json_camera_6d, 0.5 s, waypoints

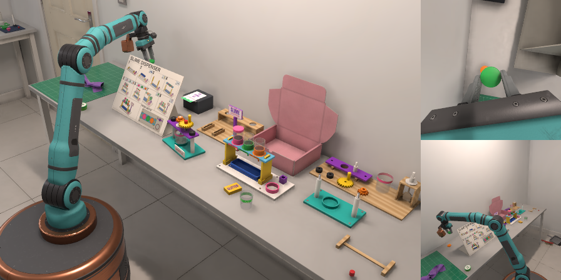R -331 -440 2371, 23 88 41, -40 47 -78, 42. Base. Camera 1838, 0 -86 -51
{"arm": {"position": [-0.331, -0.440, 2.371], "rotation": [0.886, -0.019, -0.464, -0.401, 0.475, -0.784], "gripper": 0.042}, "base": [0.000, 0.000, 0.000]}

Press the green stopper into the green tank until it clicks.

{"arm": {"position": [-0.189, -0.391, 2.207], "rotation": [0.884, -0.022, -0.467, -0.402, 0.473, -0.784], "gripper": 0.033}, "base": [0.000, 0.000, 0.000]}
